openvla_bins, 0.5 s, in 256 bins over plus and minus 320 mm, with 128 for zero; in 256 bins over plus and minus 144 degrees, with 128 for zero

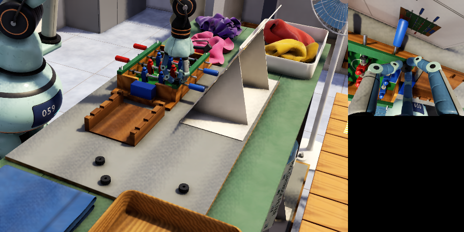R 10 -122 1406, -7 86 51, -54 40 -74, 18, tips 0 -16 145, 17 0 145, -11 13 145. Base. Camera 726, 6 -85 -52

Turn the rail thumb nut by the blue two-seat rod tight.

128 128 128 128 128 128 48 128 119 132 142 126 134 122 140 133 128 128 128
